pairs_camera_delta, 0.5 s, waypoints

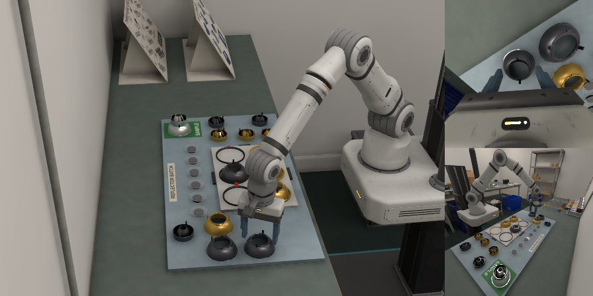R 98 230 1683, 0 83 55, -94 -18 27, 72. Base. Camera 1166, 0 -84 -54

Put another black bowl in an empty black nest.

position x=+1 y=+3 z=+1 grip=-18 | base forward=+0 left=+0 turn_left=+0.0
